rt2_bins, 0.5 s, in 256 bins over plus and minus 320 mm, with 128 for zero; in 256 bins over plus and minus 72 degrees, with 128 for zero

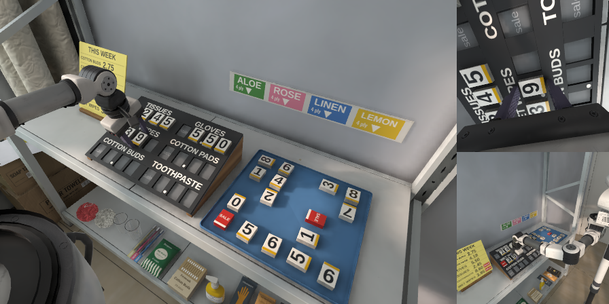R 691 400 73, 30 -1 -95, -95 3 -30, 54. Base. Camera 277 -149 567, 66 36 -66, 50 -87 2

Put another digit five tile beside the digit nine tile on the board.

0 119 98 139 128 134 127 130 128 128 128
